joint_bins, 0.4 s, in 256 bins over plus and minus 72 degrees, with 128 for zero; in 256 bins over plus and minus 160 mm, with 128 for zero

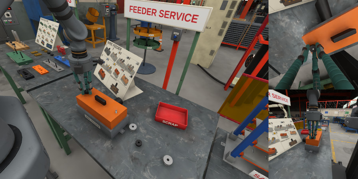R joints -81 64 37 115 -8 33 166, 412 257 951, 0 0 -100, 38 -93 0, 27. Torso joints 848. Base. Camera 178 -286 1385, 60 53 -60, 70 -71 7

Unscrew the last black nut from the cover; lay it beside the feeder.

131 125 128 129 129 128 73 35 128 128 128 128
